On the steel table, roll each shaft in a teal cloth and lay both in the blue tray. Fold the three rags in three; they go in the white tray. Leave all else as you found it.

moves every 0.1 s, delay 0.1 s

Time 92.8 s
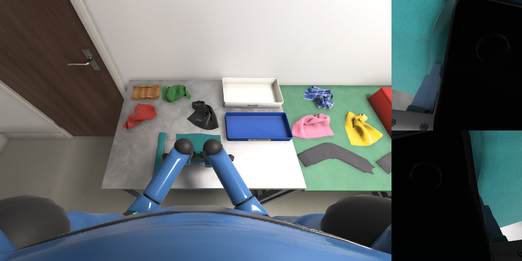C561 R516716327500599514502486599046e552654248 L488716328500599514499514401045e449653250 E500560

hold
hold
R500500500500500500495 L500500500500500500494
R500500501 L500500501
R500500501500500500495
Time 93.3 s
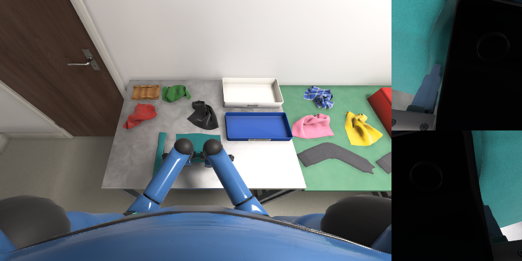C560 R516716327500599514502486599046e552654248 L488716328500599514499514401045e449653250 E500560

R500500501500500501495 L500500501500501500495
R500500501
R500500501500500500495 L501500501500500500495
R500500501
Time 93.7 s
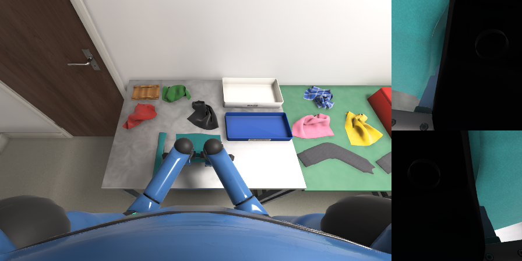C560 R516716328499599514502486599036e552654248 L488716328500599514498514401034e449653250 E500560

R500500501500501500495 L500500501500500500495
hold
R500500500500500500495 L500500500500500500495
hold
